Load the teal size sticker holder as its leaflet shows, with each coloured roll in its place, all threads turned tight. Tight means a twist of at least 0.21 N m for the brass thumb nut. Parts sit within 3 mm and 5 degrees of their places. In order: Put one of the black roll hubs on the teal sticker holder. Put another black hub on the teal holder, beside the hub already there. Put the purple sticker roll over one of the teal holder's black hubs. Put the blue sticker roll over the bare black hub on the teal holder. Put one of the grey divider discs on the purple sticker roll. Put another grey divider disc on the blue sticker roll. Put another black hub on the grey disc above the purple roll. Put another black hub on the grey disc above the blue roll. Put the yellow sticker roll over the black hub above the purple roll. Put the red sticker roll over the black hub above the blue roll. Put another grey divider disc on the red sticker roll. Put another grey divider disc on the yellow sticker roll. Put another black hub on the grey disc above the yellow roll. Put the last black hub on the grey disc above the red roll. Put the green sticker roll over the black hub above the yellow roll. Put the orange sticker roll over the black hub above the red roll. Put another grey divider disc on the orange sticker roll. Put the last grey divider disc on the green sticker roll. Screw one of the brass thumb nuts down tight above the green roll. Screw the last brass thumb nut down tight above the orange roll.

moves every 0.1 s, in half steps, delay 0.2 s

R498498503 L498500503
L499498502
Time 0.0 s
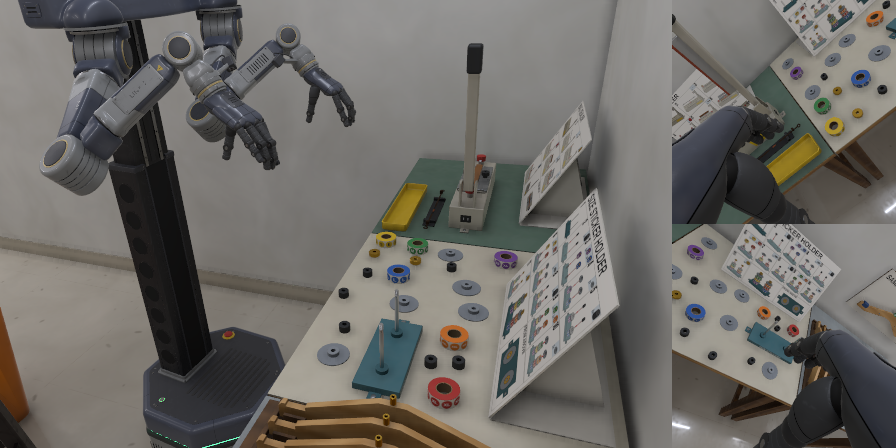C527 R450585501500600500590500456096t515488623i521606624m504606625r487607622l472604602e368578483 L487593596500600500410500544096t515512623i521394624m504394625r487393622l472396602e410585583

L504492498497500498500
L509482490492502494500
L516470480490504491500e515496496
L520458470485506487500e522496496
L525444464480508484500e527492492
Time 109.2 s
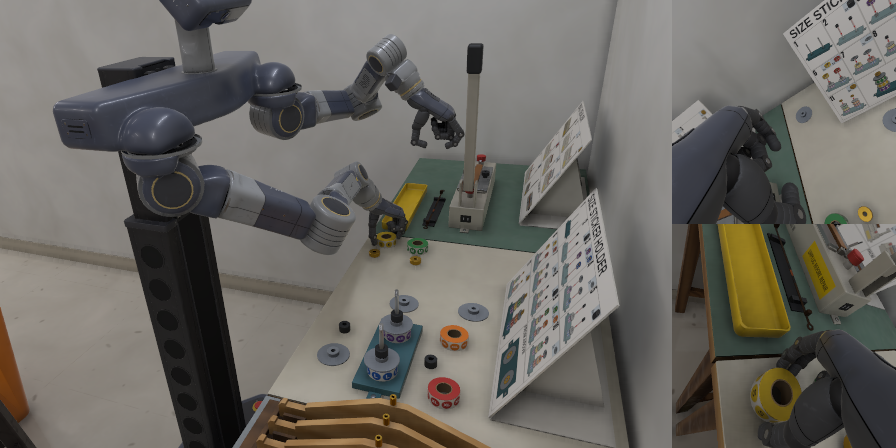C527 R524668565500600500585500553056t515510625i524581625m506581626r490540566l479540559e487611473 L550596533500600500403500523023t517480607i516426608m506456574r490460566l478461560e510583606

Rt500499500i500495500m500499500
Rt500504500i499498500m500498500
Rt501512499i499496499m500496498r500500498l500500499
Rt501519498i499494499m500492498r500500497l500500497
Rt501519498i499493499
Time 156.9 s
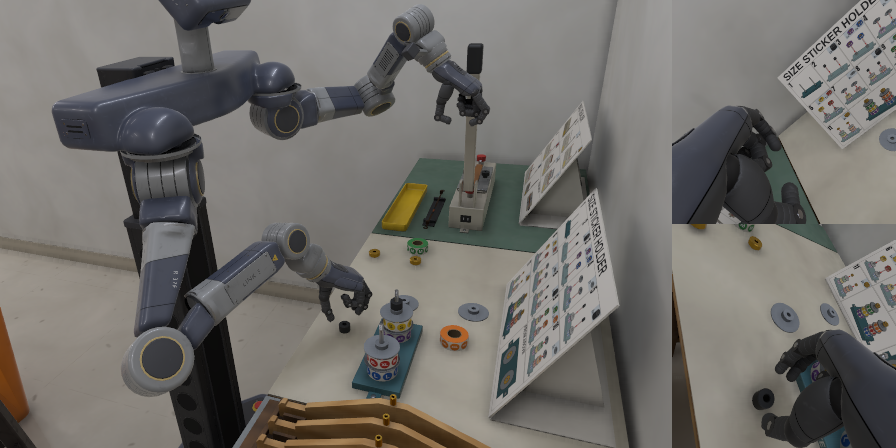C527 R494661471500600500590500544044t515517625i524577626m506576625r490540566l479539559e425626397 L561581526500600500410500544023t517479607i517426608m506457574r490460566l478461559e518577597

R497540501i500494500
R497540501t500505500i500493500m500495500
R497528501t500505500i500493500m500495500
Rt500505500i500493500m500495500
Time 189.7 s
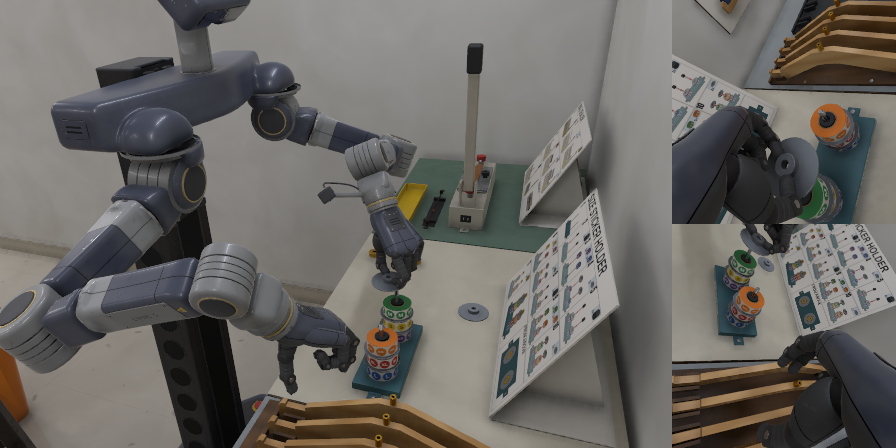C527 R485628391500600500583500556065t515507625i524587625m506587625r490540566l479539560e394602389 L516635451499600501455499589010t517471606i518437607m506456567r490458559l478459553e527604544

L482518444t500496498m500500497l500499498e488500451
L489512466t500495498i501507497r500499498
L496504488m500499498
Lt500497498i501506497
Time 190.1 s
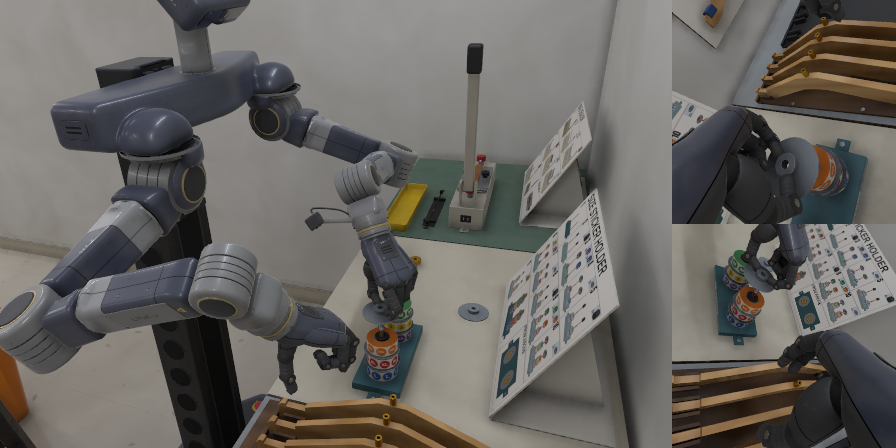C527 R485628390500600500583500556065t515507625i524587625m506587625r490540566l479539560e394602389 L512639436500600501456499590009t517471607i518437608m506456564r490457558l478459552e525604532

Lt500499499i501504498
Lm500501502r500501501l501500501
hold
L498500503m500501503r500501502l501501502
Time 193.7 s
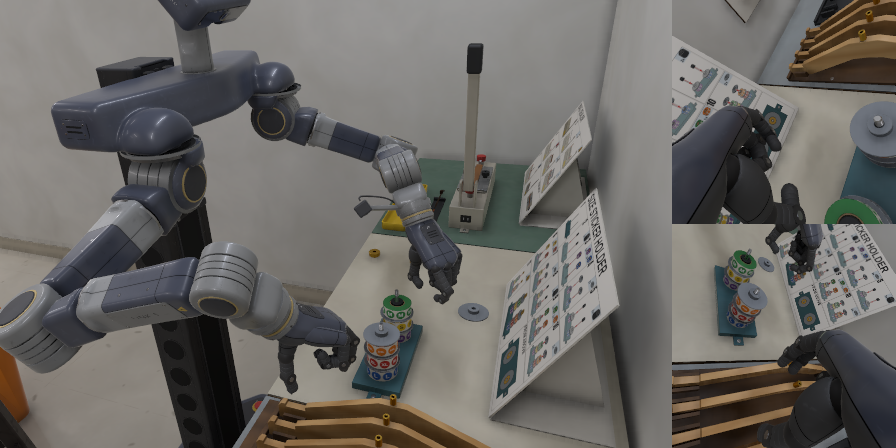C527 R485628391500600500583500556065t515507625i524587625m506587625r490540566l479539560e394602389 L538640452499600500448500585023t516480607i517427608m506456574r490458564l479461559e527607554

L558554564500478500500e481530550
L555558566500484500500e478530550
L555556566500488500500e476526549
L551552564500492500500e476522542
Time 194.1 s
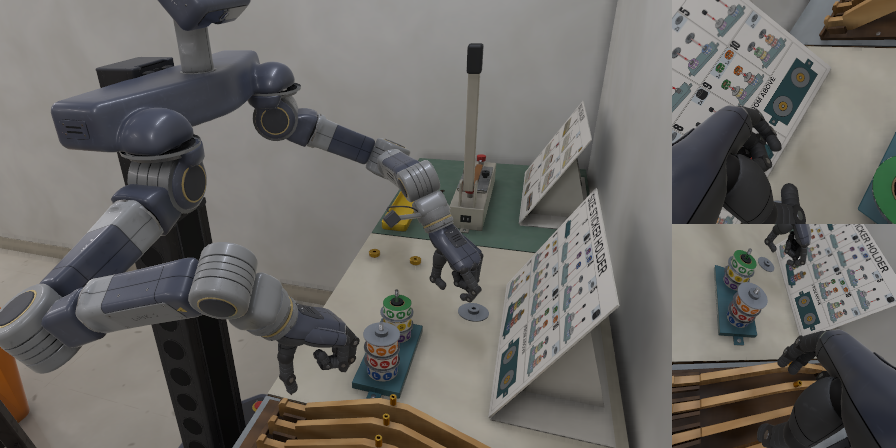C527 R485628391500600500583500556065t515507625i524587625m506587625r490540566l479539560e394602389 L551651466500600500435500576023t516480607i517427608m506456574r490460566l478461560e522613565

L546546557501494498500e478518536
L535536545499494497500e483514525
L525526534498492499500
L513514521
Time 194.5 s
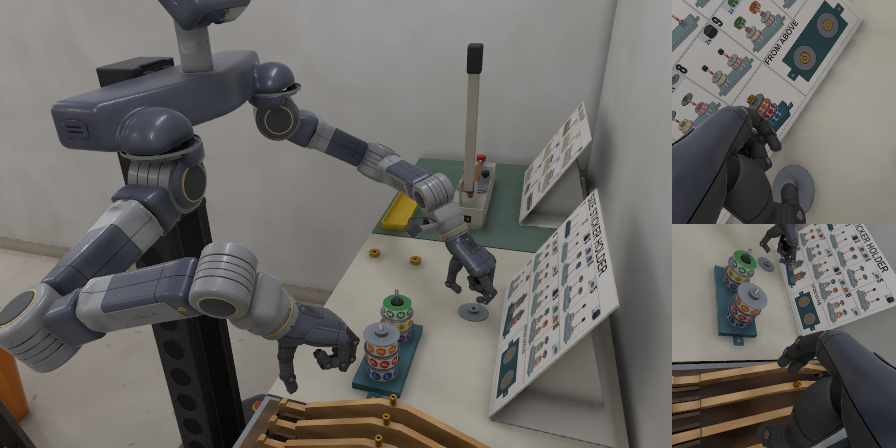C527 R485628391500600500583500556065t515507625i524587625m506587625r490540566l479539560e394602389 L562662479500600500430500572023t516480607i517427608m506456574r490460566l478461560e518617573

L504504508
hold
hold
L501520503
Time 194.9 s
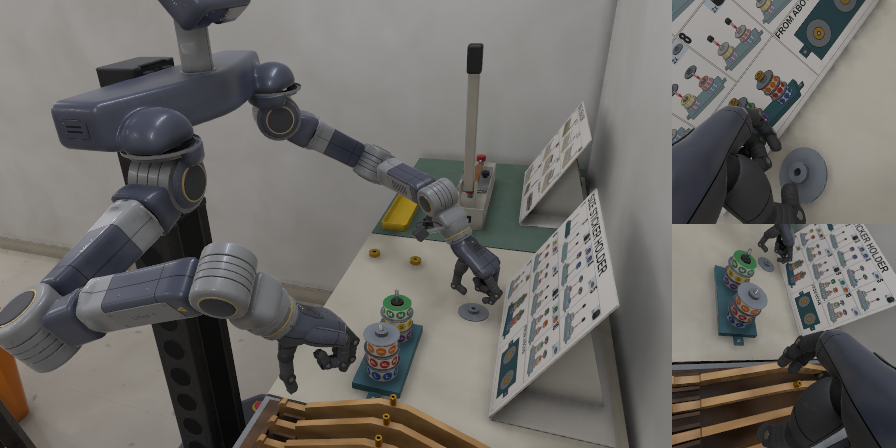C527 R485628391500600500583500556065t515507625i524587625m506587625r490540566l479539560e394602389 L565665482500600500428500570023t516480607i517427608m506456574r490460566l478461560e516618574

L502542504
L499540504
L498526503501500498500
L499516502
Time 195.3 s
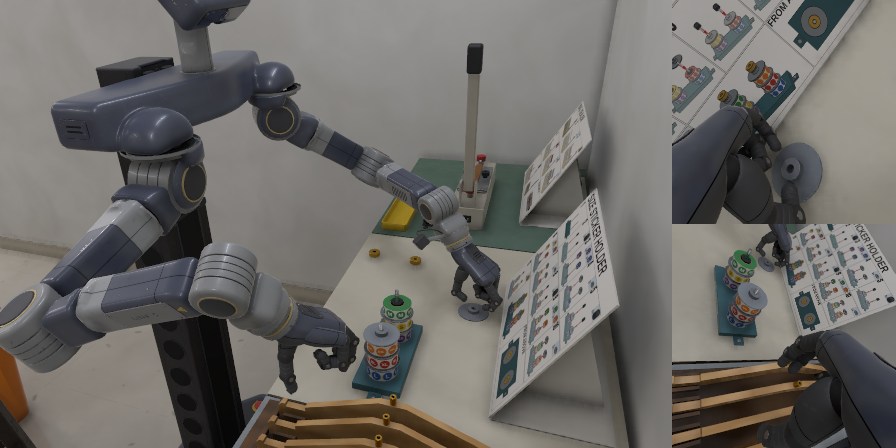C527 R485628391500600500583500556065t515507625i524587625m506587625r490540566l479539560e394602389 L565672483500600500428500570023t516480607i517427608m506456574r490460566l478461560e515621573

L499508502500500500500
hold
hold
L499502502t501495500i500505501
hold
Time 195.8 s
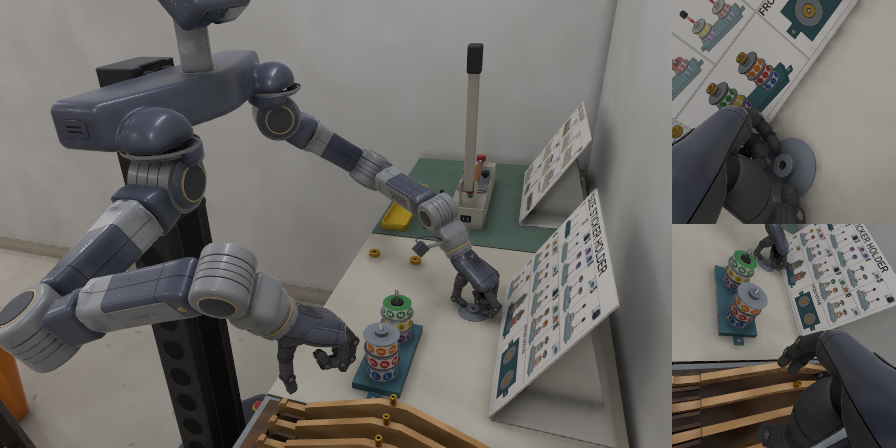C527 R485628391500600500583500556065t515507625i524587625m506587625r490540566l479539560e394602389 L565674483500600500428500570023t516480607i517427607m506456574r490460566l478461560e514622573

Lt501495500
Li500505500
Lt500498500i501505500
Lt500503500
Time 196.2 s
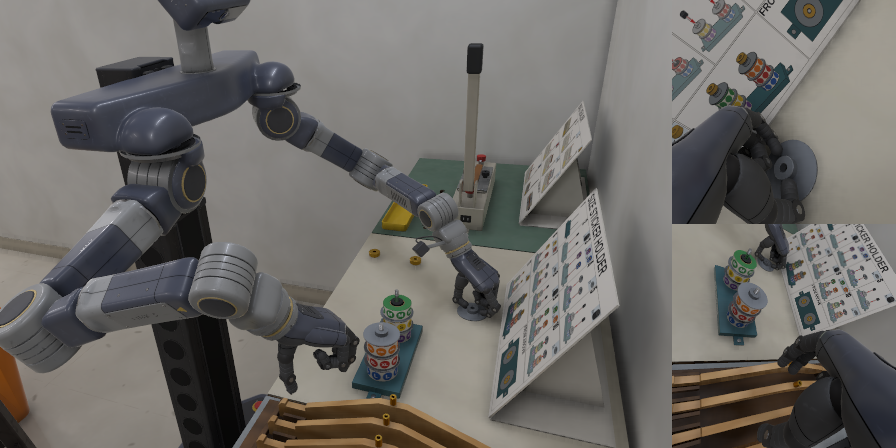C527 R485628391500600500583500556065t515507625i524587625m506587625r490540566l479539560e394602389 L565674483500600500428500570016t517475607i517433608m506456574r490460566l478461560e514622573

Li500505501
Li500504501
Li500504501
Li501505500
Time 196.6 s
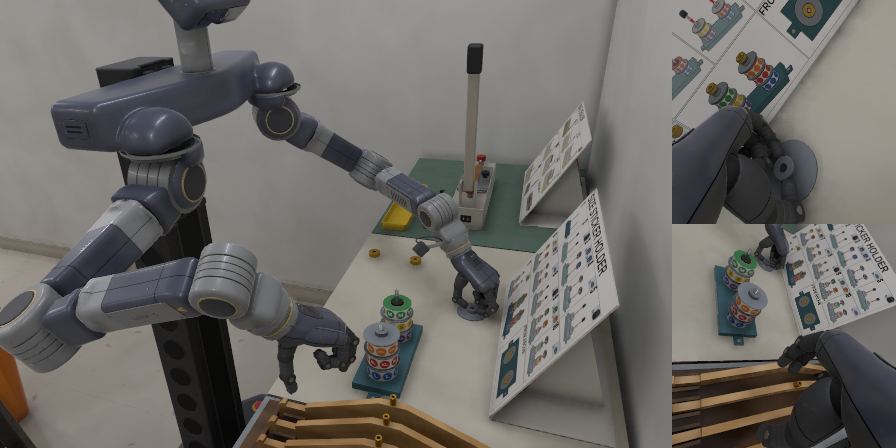C527 R485628391500600500583500556065t515507625i524587625m506587625r490540566l479539560e394602389 L565674483500600500428500570015t517477607i518439608m506456574r490460566l478461560e514622573

Lt500498500i500501500
Lt500495499i500502499m500500499r500500499l501500498
Lt500493498i500503498m500500497r500500497
Li501505497l501500497
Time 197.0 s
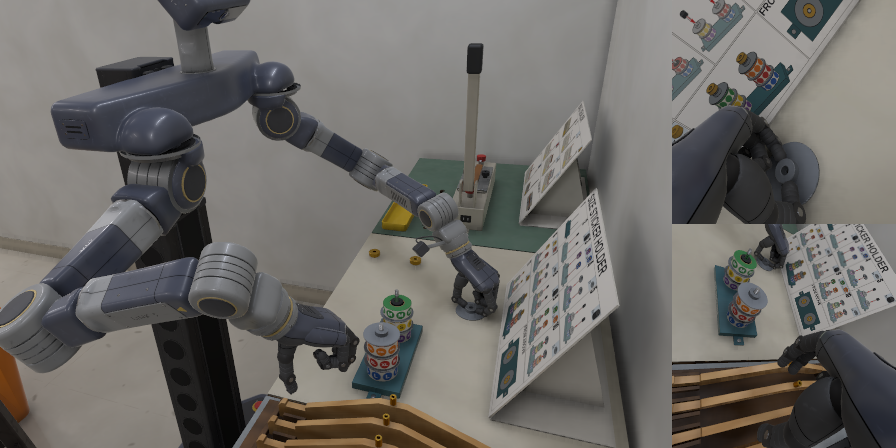C527 R485628391500600500583500556065t515507625i524587625m506587625r490540566l479539560e394602389 L565674483500600500428500570013t517477607i518441608m506456574r490460566l479461560e514622573

Lt500494498i501507497m500500497r500500497
Lm500500497r500500497l500500497
Lt500496498m500500497
Lm500500497r500500497l500500498
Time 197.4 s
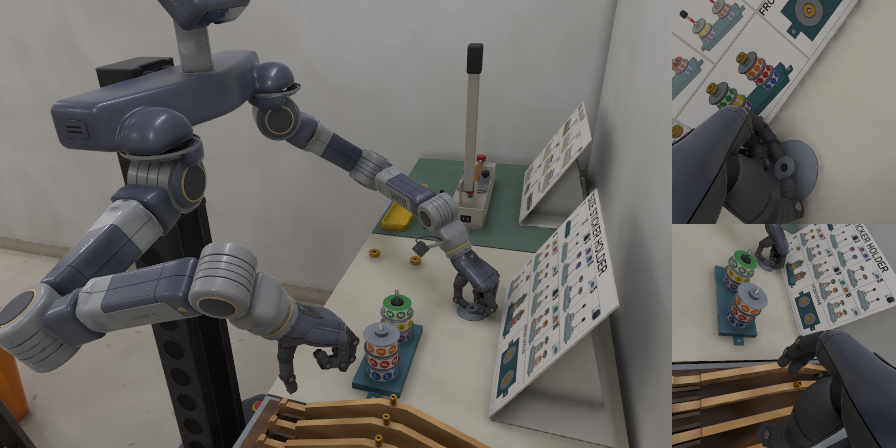C527 R485628391500600500583500556065t515507625i524587625m506587625r490540566l479539560e394602389 L565674483500600500428500570010t517473607i518439608m507456570r491460562l479461556e514622573

Lm500500497r500500497l500499498
L499498502
L499490502m500500497r499499498l500499498
L501474503t499498498i501508497m500500497l500499498e512484503
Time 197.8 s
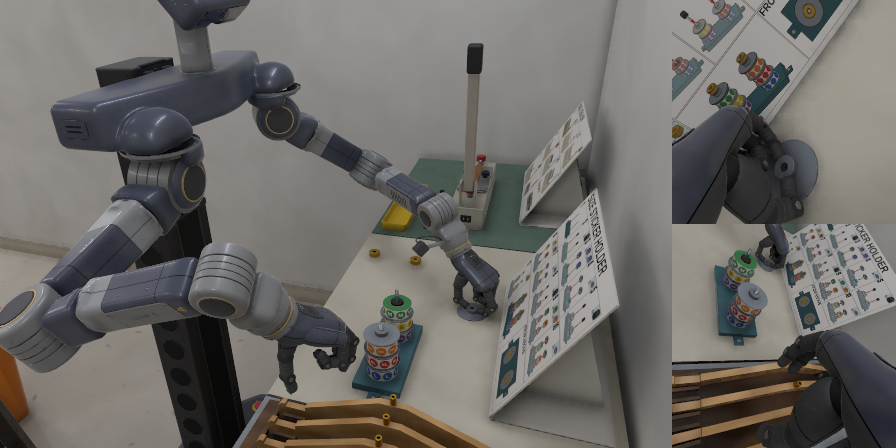C527 R485628391500600500583500556065t515507625i524587625m506587625r490540566l479539560e394602389 L565674483500600500428500570010t518473607i518439608m507456566r491460559l479460553e514622573

L501456503t499500499i501506498
L488450497i501505498m500499500r500498500l500499500
L468450483499502502500i501505498m500500502r500499501l500500501
L450448471
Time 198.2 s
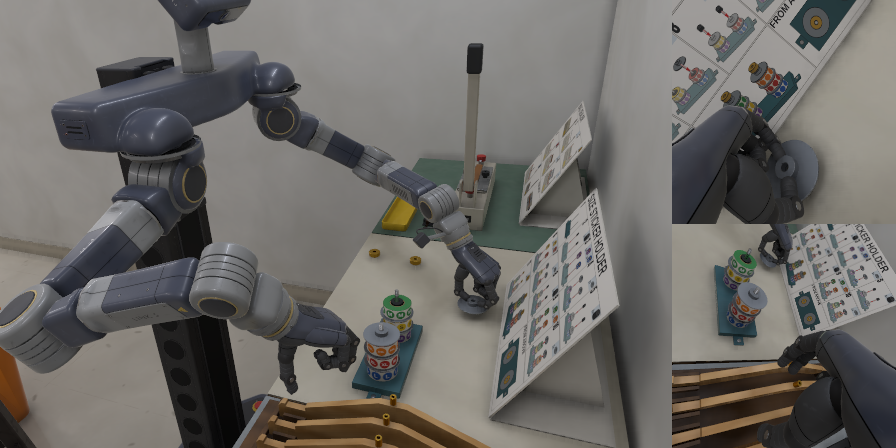C527 R485628391500600500583500556065t515507625i524587625m506587625r490540566l479539560e394602389 L564666482500600500428500570011t517474607i518440608m507456564r490459557l478459552e516618574

L438440463500502500500r500500501l501501501
L432434461i501505497m500500501e523476472
L429432462500502500500t500498498i501506497
L424436463t500497498m500500499r500500499l500500499
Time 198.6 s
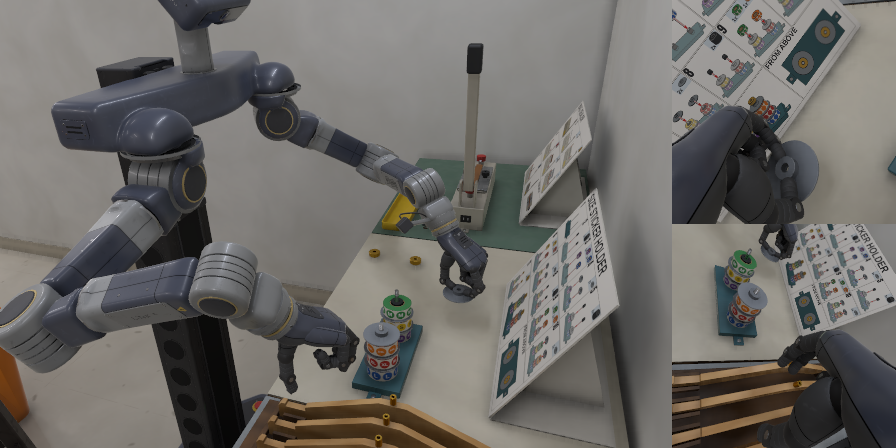C527 R485628391500600500583500556065t515507625i524587625m506587625r490540566l479539560e394602389 L552653474500600500429500571011t517474607i518440608m507456566r490458559l479459553e520615570

L420442465502502501500i501507497m500499498r500499498l500499499
L418454468502504501500t500496498l500499498
L416470470t500496498i502508496m500499498e511488455
L424484477r500499499e506494458
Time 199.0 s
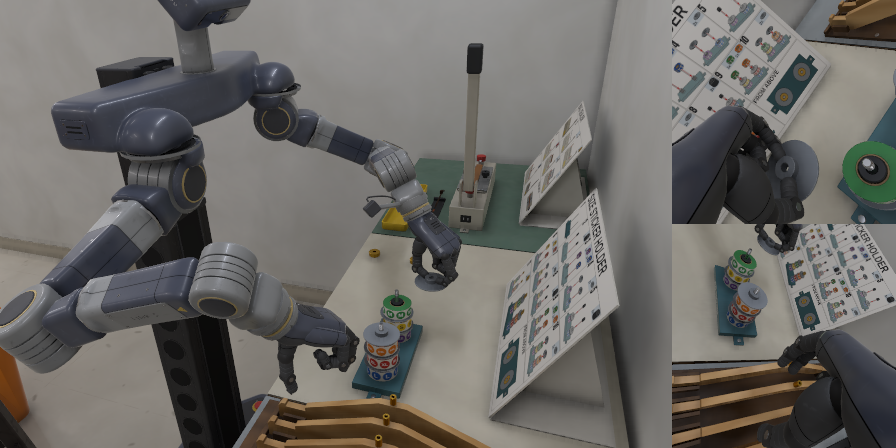C527 R485628391500600500583500556065t515507625i524587625m506587625r490540566l479539560e394602389 L535641466500600501431500572011t517474607i518440608m507455564r490457557l478459552e524611561

L436496484e502500465
L458500491500502500500t499496497i501508496m500500499
L482500498t499497497i500507496
Lt499499498i500505497
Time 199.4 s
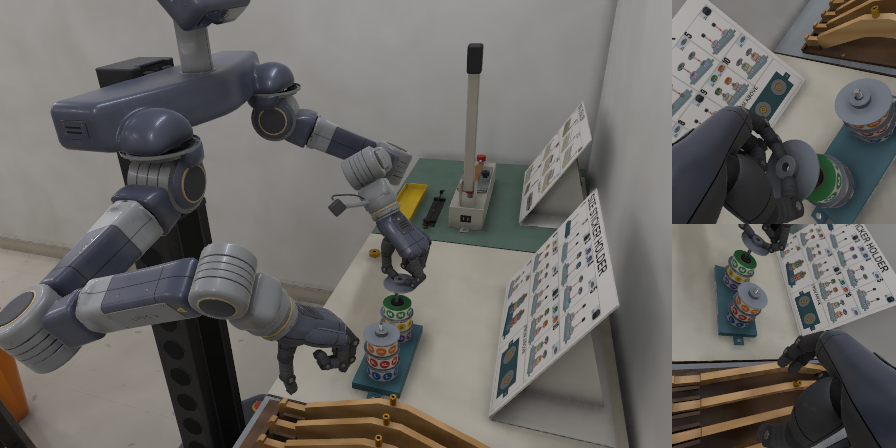C527 R485628391500600500583500556065t515507625i524587625m506587625r490540566l479539560e394602389 L522639461500600501431500572011t518473607i519439609m507455563r490457556l478458551e525611553

L501500503499500502500t499500499i501505498m500501502r500501501l500500501
Lm500501503r500501502l500501502
Li501505498m500501503
L499502502t500499499m500500502
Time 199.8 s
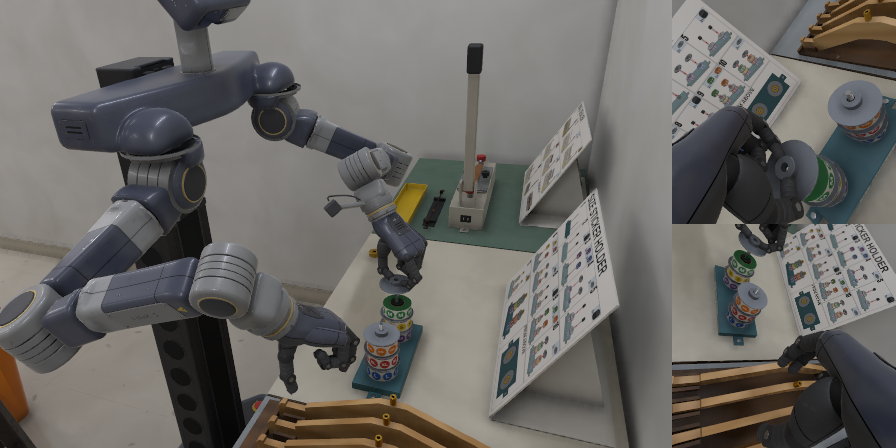C527 R485628391500600500583500556065t515507625i524587625m506587625r490540566l479539560e394602389 L522639461500600500431499573011t517474607i518440608m507456564r490457557l478459552e525611553

L499510502
L499514502498500499500
L499512504
L499508504
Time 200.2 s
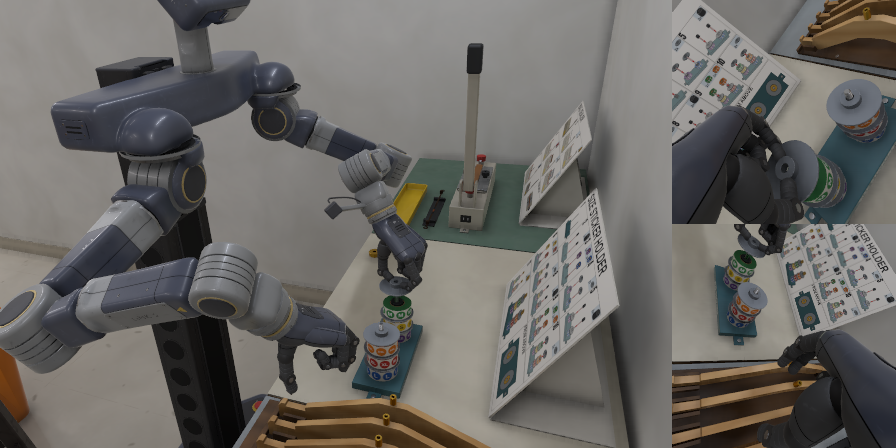C527 R485628391500600500583500556065t515507625i524587625m506587625r490540566l479539560e394602389 L522641461500600500431500573012t517474607i518440608m507456566r490458558l478459553e524612554

L499508502
L499512502
L499518502
L498520503
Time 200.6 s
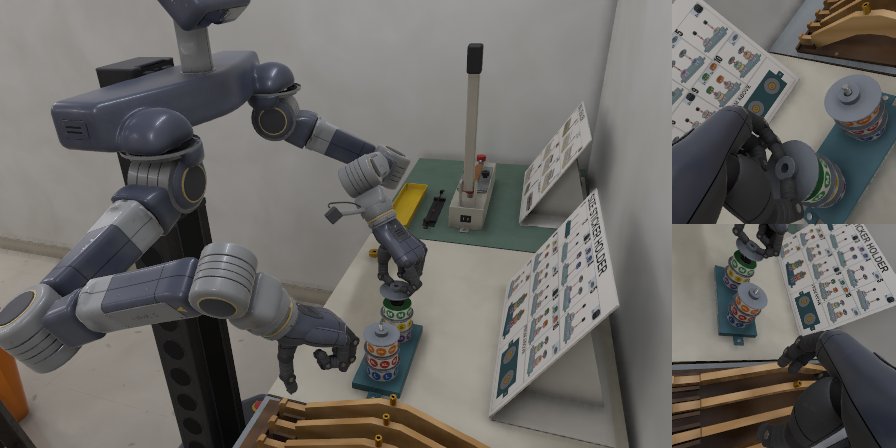C527 R485628391500600500583500556065t515507625i524587625m506587625r490540566l479539560e394602389 L522644461500600500431500573012t517474607i518440608m507456566r490458558l478459553e523614554

L498522503
L499516502
L499508502
hold
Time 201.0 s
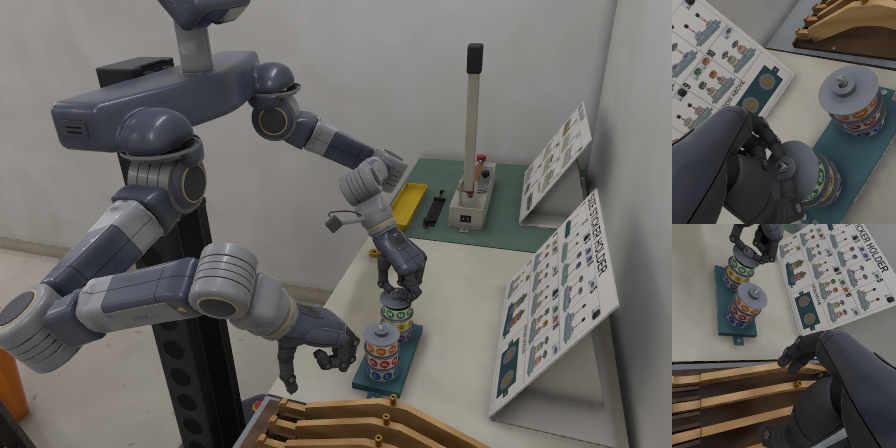C527 R485628391500600500583500556065t515507625i524587625m506587625r490540566l479539560e394602389 L522648461500600500431500573012t517474607i518440608m507456566r490458558l478459553e522616555

hold
hold
L498496503t500499499i500502499
Lt501500500i500501500
L499496502t500502500i500499500
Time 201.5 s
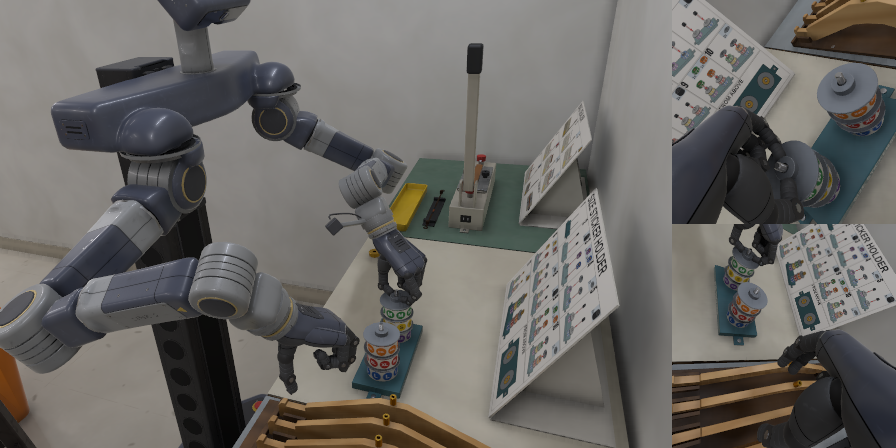C527 R485628391500600500583500556065t515507625i524587625m506587625r490540566l479539560e394602389 L522649461500600500431500573012t517475607i518440608m507456566r490458558l478459553e522616555

L499496502t500503501i500497500
L501496503t499504500i500496499
L501492503t499505499i499491499m500500502r500500502l500500502
L498480503t500502499m500501505r500502503l501501504e509484494
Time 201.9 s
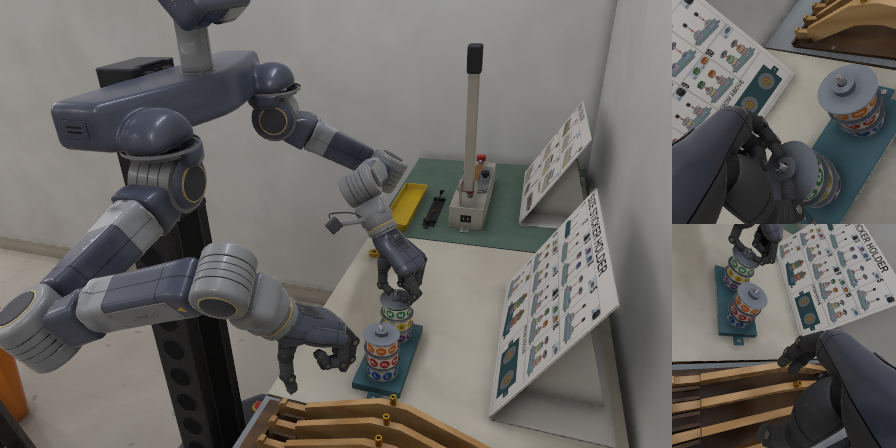C527 R485628391500600500583500556065t515507625i524587625m506587625r490540566l479539560e394602389 L522648461500600500431500573015t517477607i518438608m507456566r490458558l478459553e522616555

L498466503t500498499i499495500m500500505r500502504
L499450502t501496500m500501505r500501504l501501504
L500444507t500497500r500500504
L503472531500494500500m500500503r500500502
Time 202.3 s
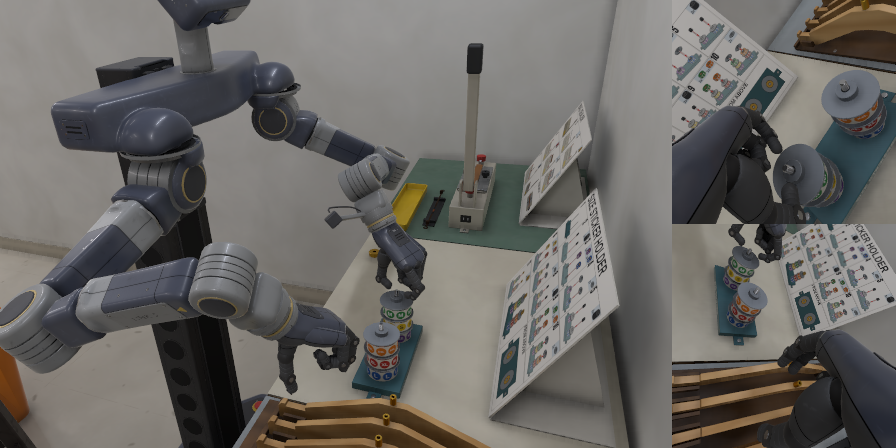C527 R485628391500600500583500556065t515507625i524587625m506587625r490540566l479539560e394602389 L522643461500600500431500573021t517479606i517430608m507456571r490460562l479460557e524612554

L506508559500488500500r500500502l500500501e492512548
L510530586500486500500e478524579
L513536598500486500500e464530596
L512538600502488501500e455530600
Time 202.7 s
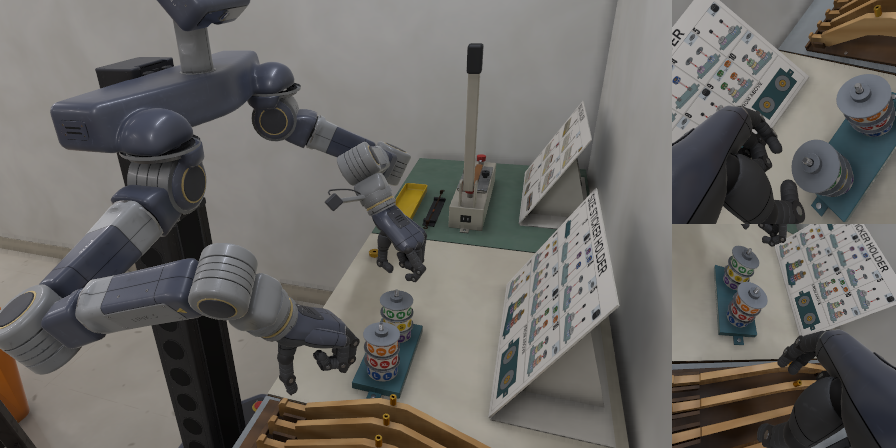C527 R485628390500600500583500556065t515507625i524587625m506587625r490540566l479539560e394602389 L523639470500600500427500569018t517476606i517430608m507456574r490459565l479461559e522614564

L511536592502492501500e448522595
L508530573500494500500e451514580
L506522555501496498500
L503512531
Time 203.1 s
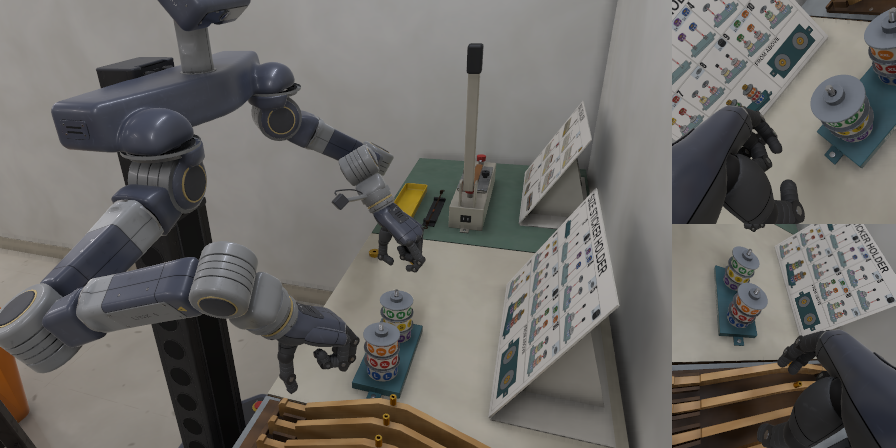C527 R485628391500600500583500556065t515507625i524587625m506587625r490540566l479539560e394602389 L525647490500600500422500563018t517476606i517430608m507456574r490459566l479461559e511619584

hold
L499500502
L499500502
hold
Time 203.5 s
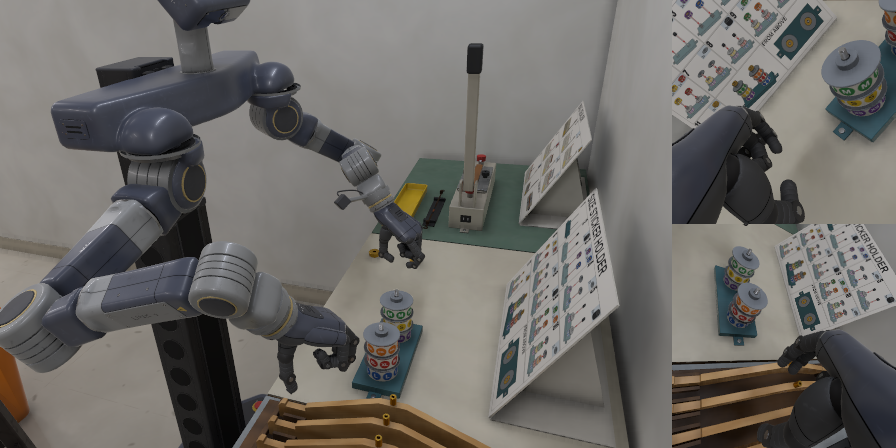C527 R485628391500600500583500556065t515507625i524587625m506587625r490540566l479539560e394602389 L526650495500600500421500562018t517476606i517430608m507456574r490459566l479461559e508619588

Lt501502504i500497506m499500504
Lt501511513i501486515m499495522
Lt502524517i504473516m498472543
Lt498530513i506470510m499449545
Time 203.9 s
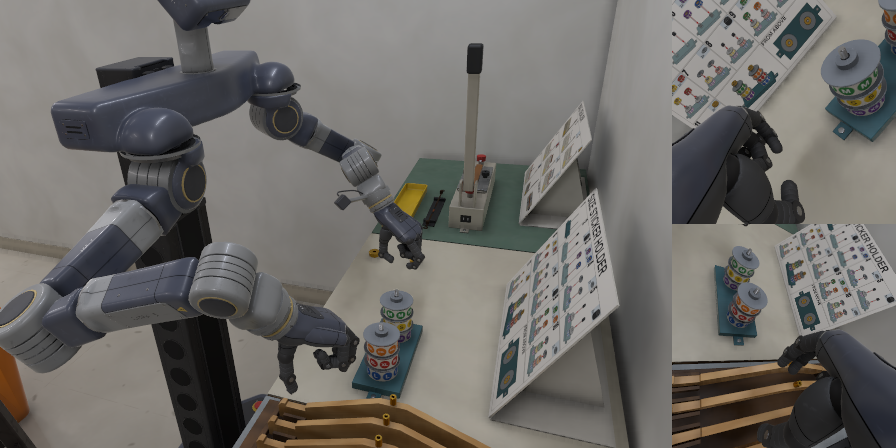C527 R485628391500600500583500556065t515507625i524587625m506587625r490540566l479539560e394602389 L526650495500600500421500562024t517479611i517425615m506456581r490459566l479461559e508619588

Lt499524505i505482503m499448529
Lt498513499i504494500m503467508
Lt499506499i502497500m502481500
hold
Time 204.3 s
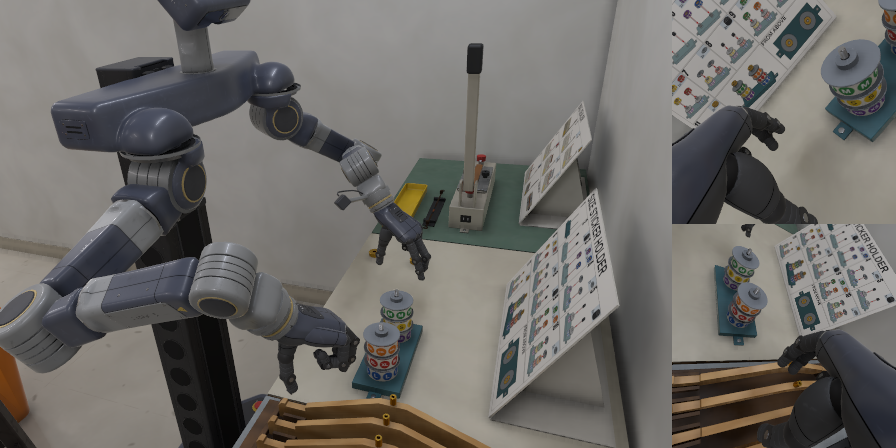C527 R485628391500600500583500556065t515507625i524587625m506587625r490540566l479539560e394602389 L526650495500600500421500562095t517510624i523396625m505403626r490459566l479461559e508619588

L500500507t499493501i500505500m501505500
L507506526499498502500t499485501i500512501m500512500
L515512549t500484501i500511500
L520516564t500487500m500512500
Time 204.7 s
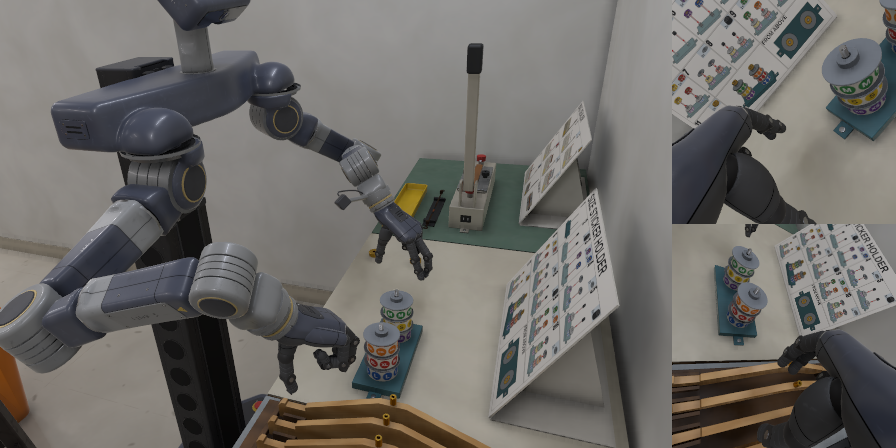C527 R485628391500600500583500556065t515507625i524587625m506587625r490540566l479539560e394602389 L527650498500600500421500561088t515505624i523402627m506402625r490459566l479461559e506619590

L521518569t500488500i500508499m500512500e448482566
L522518568t500493500i500512500m500512500
L523518569t500494500i500512500m500505500
L523518569t500496500i500505500m500504500
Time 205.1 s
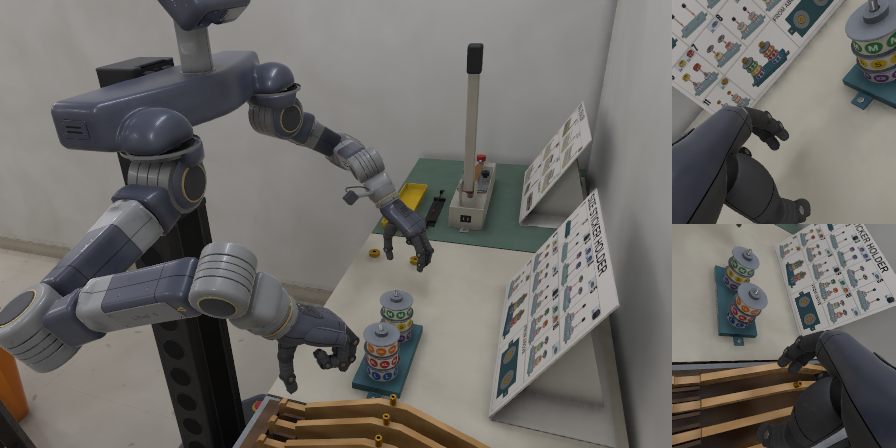C527 R485628391500600500583500556065t515507625i524587625m506587625r490540566l479539560e394602389 L531654512500600500421500561059t515489624i523414625m506417626r490459566l479461559e494616604

L525518567t500499500i500499500m500501500
L525518567t500494500i500502500m500505499r500500499l500500499
L523518566t500499500i500502500m500502500r500501500l500500501e459466535
L520516559t500492499i500506499m500504499r500500499l500500499
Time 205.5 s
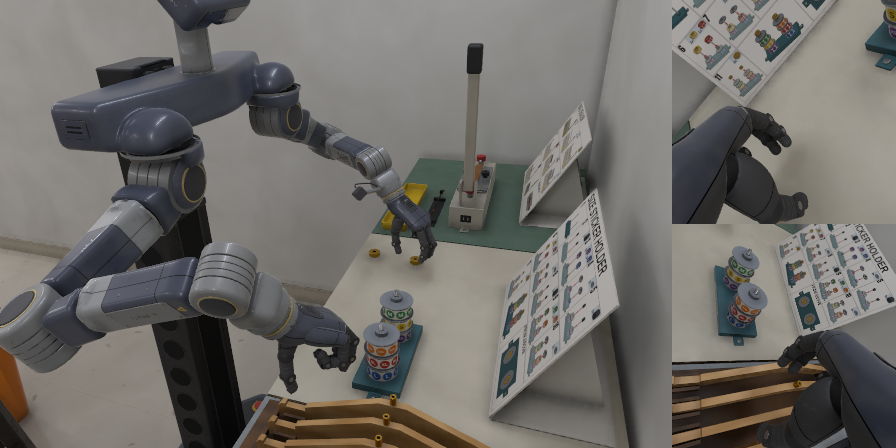C527 R485628391500600500583500556065t515507625i524587625m506587625r490540566l479539560e394602389 L536659526500600500421500561051t515486624i523419625m506420625r490459566l479461559e482611614

L517512550t500502500i500501500m500499500r500500501l500500501
L510506528
hold
L499500502
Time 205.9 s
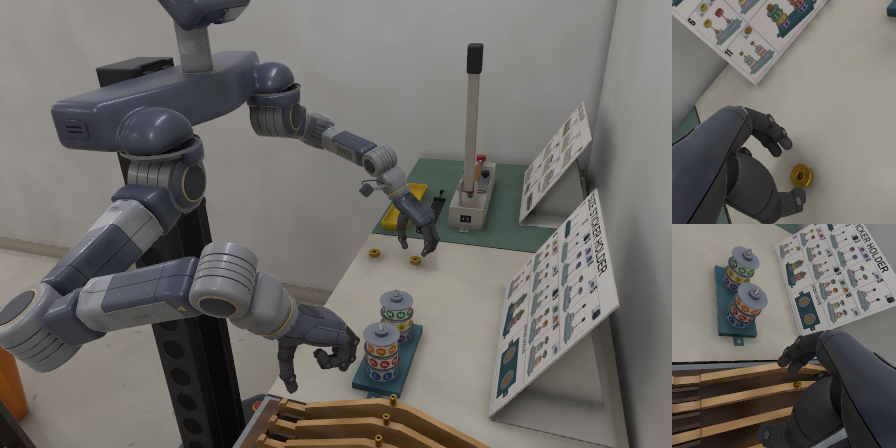C527 R485628391500600500583500556065t515507625i524587625m506587625r490540566l479539560e394602389 L540661537500600500421500561047t515484624i524422625m506422625r490460566l478461560e476606619

hold
L499502502t500497500i500503500m500503500
L498520499t500495500i500502500m500502500l500500499
L499540497t500497500i500503500m500503500
L499538497t500495500i500502500m500502500
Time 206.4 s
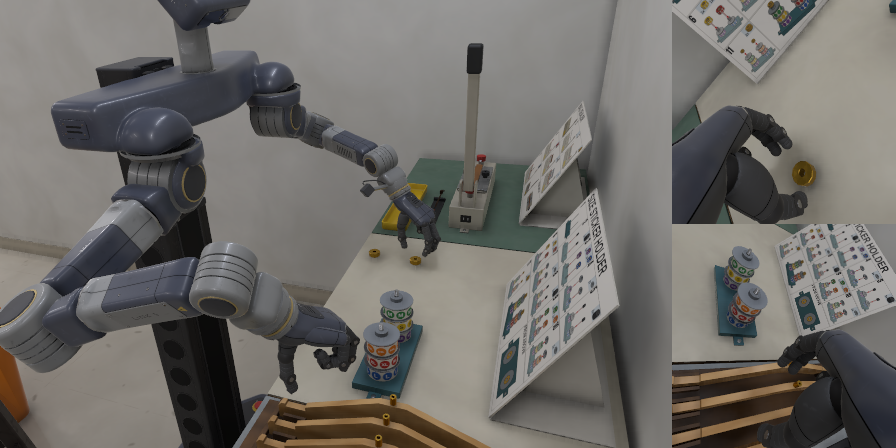C527 R485628391500600500583500556065t515507625i524587625m506587625r490540566l479539560e394602389 L540663537500600500421500561045t515483624i523423625m506423625r490460566l478461560e476607618

L500526500t500489498i500506499m500505499r500500497l501500498
L499514502t500501500i500501500m500500501r499500500l501500501
L499508502t500503500i500499500
Lm500498501r500500502
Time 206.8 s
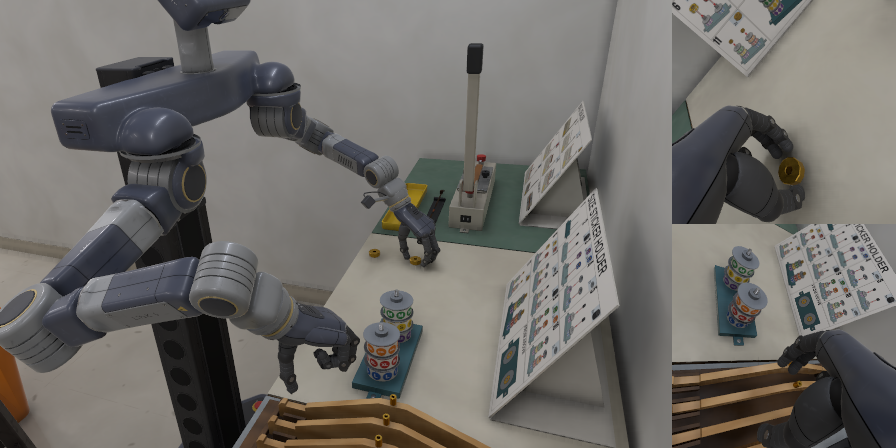C527 R485628391500600500583500556065t515507625i524587625m506587625r490540566l479539560e394602389 L540670536500600500421500561033t515476624i523428625m506427625r490460565l479461558e475610617

Lm500499500
hold
hold
Lt500495500i500505500m500505500
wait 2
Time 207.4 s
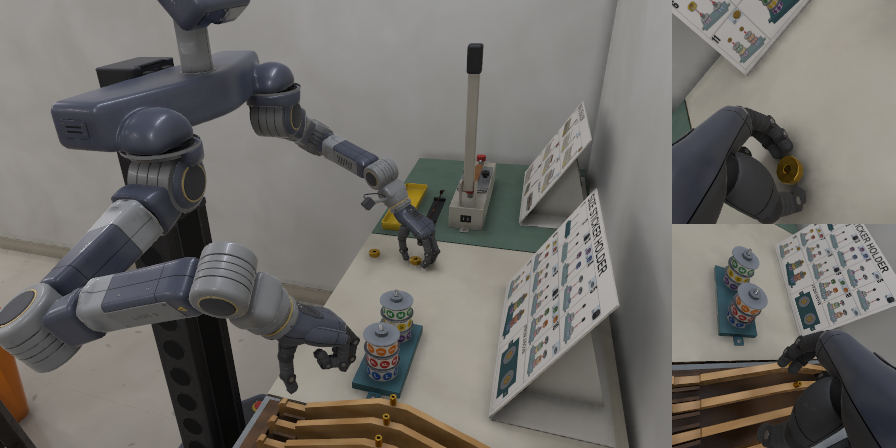C527 R485628391500600500583500556065t515507625i524587625m506587625r490540566l479539560e394602389 L540670536500600500421500561040t515481624i524426625m506426625r490460567l479461560e475611617

Lt500496500i500505500m500505500
Lt500496500m500505500
Li500505500m500505500
Lt500496500i500505500m500505500
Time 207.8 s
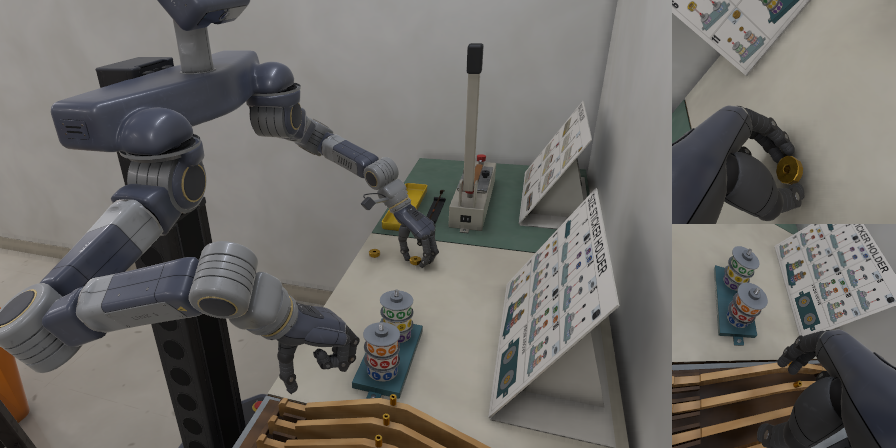C527 R485628391500600500583500556065t515507625i524587625m506587625r490540566l479539560e394602389 L540670536500600500421500561028t515476624i524432625m506433625r490460567l479461560e475611617

Lt500495500i500505500m500505500
Lt500499500i500501500m500501500
Lt500492498i500502499m500502499r500500499l500500499
Lt501486496i499505498m500505497r500500497l500500497
Lt501481495i499508498m500507497
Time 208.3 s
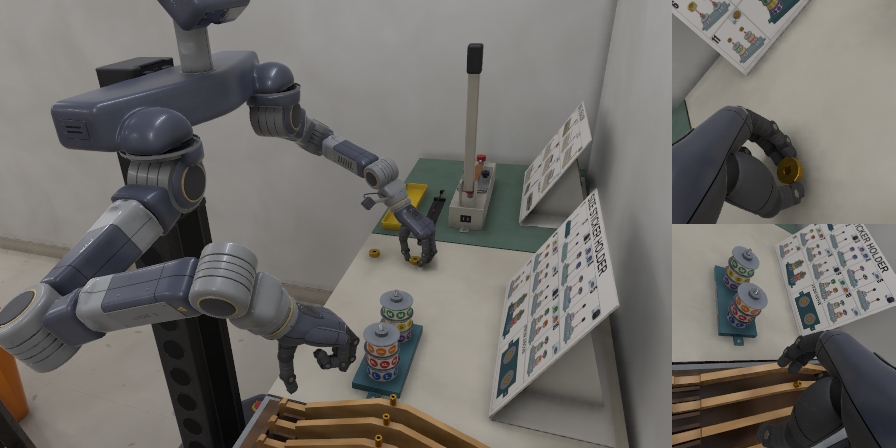C527 R485628391500600500583500556065t515507625i524587625m506587625r490540566l479539560e394602389 L540670536500600500421500561025t515475625i524435626m506436626r490460566l479461560e475610617

Lt501483496i499508498m500508497r500500497l501500497
Li499509498m500509497r500500497l501499497
Lr500500497
Lr500500497l500500498
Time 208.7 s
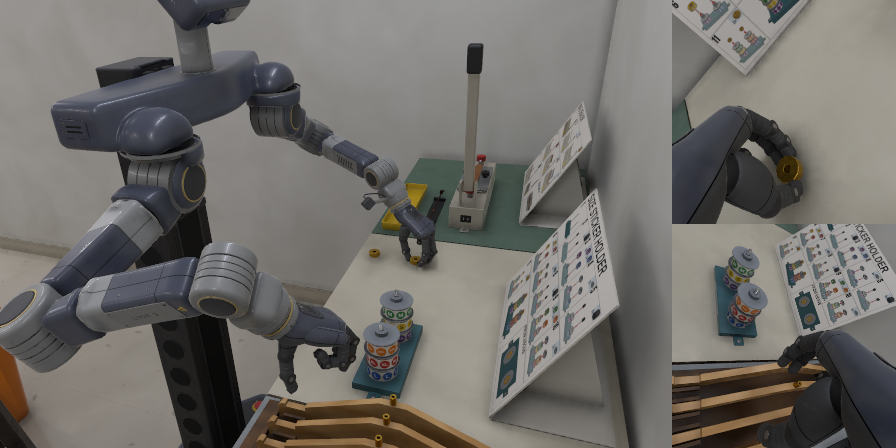C527 R485628391500600500583500556065t515507625i524587625m506587625r490540566l479539560e394602389 L540670536500600500421500561022t515473624i524436625m507436625r490460563l479461556e475611617

Lt501483495r500500497l500500498
L497496501501500498500
L496488502r500499497l500499498
L497474501
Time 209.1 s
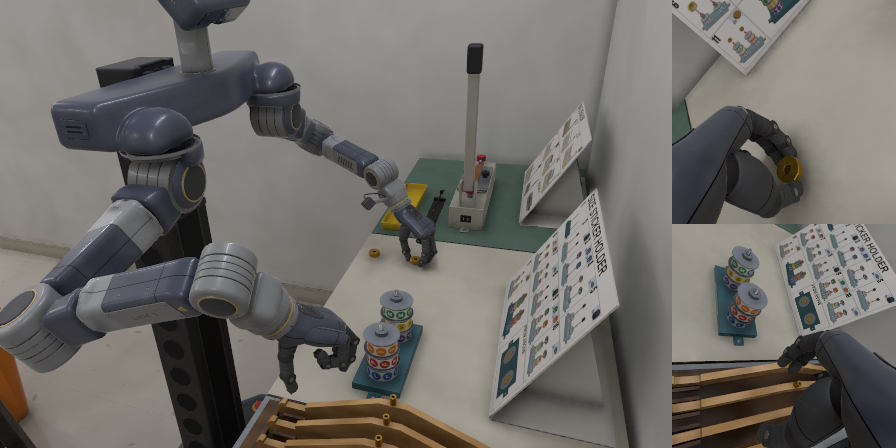C527 R485628391500600500583500556065t515507625i524587625m506587625r490540566l479539560e394602389 L540670536500600500421500561022t515473624i524436626m507436625r491460559l479460553e475611617

L497458501
L494452484t502483495r499499499l500499499
L486460452
L480466426e560522465
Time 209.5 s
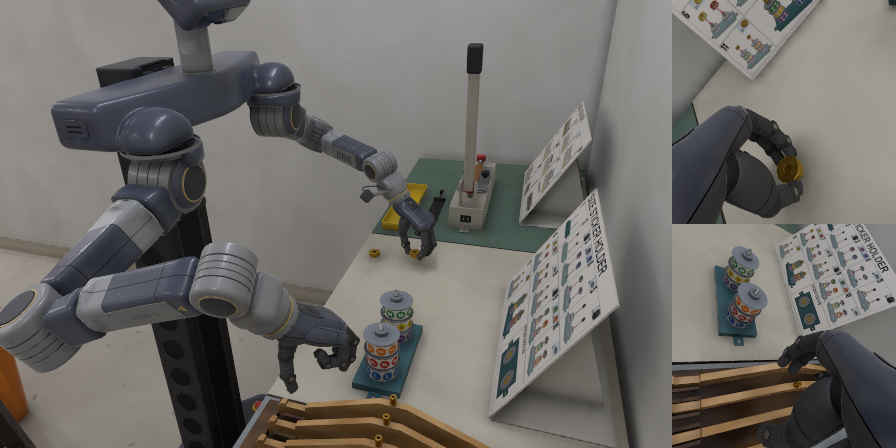C527 R485628391500600500583500556065t515507625i524587625m506587625r490540566l479539560e394602389 L540662535500600500421500561022t515473624i524436626m507436625r490459557l479459552e477608617

L474464413r500499499e576524452
L473460407e582524439
L473460407e586522426
L473460407e588516417
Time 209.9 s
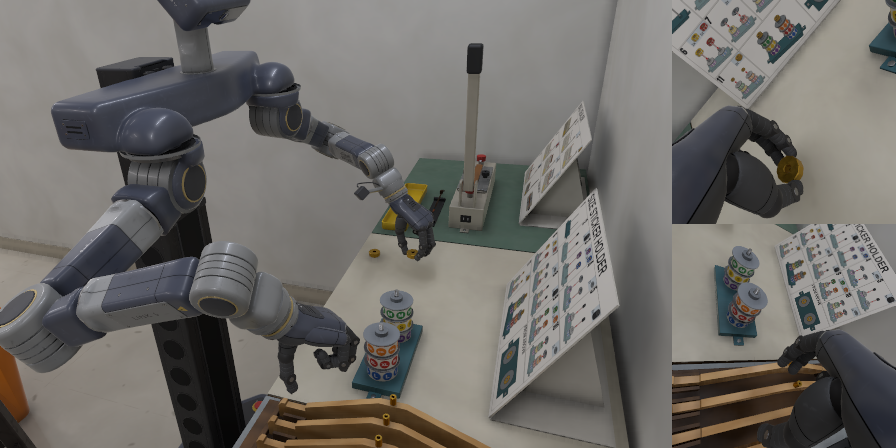C527 R485628391500600500583500556065t515507625i524587625m506587625r490540566l479539560e394602388 L535654517500600500421500561022t516473624i524436626m507436625r490458556l478458551e492613608

L471458408e587508407
L471458408e583498399
L472460406e575490392
L472464406e564486387
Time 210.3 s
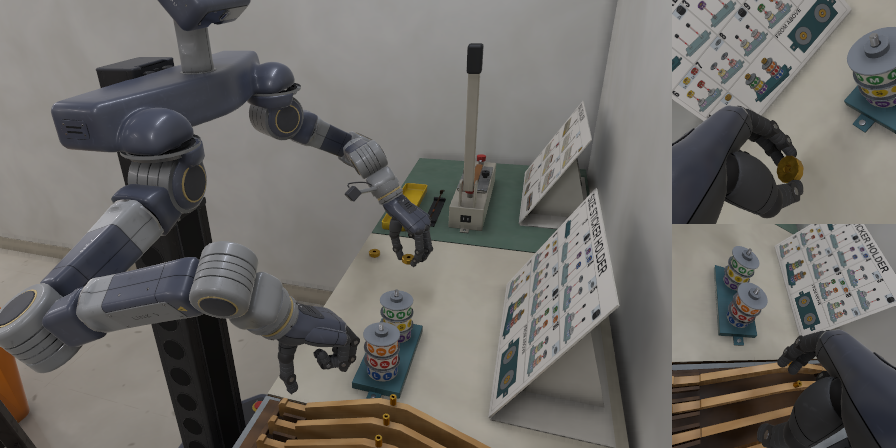C527 R485628391500600500583500556065t515507625i524587625m506587625r490540566l479539560e394602389 L530645496500600500421500561022t516473624i524436626m507436625r490458556l478458551e511615588

L470468405e552482383
L469472407e538480386
L470476412e526480394
L473482426e514482411
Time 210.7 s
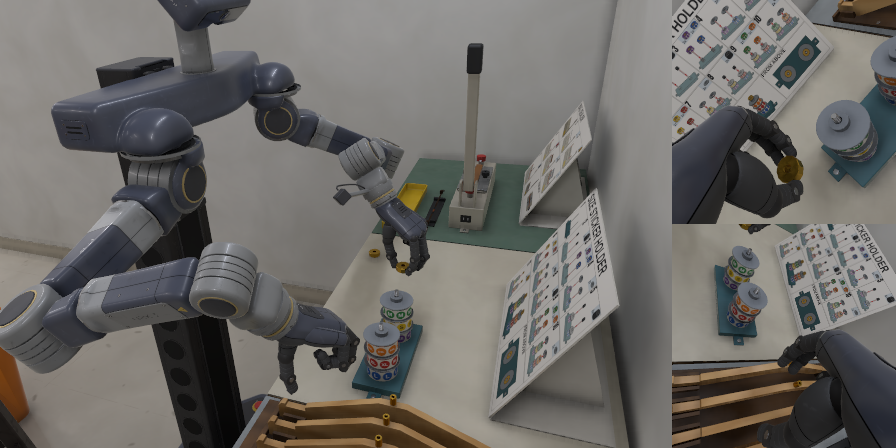C527 R485628391500600500583500556065t515507625i524587625m506587625r490540566l479539560e394602389 L524639475500600501421500561022t516473624i524436626m507436625r490458556l478458551e524611563

L479488442e507486432
L487492462
L493496486
hold
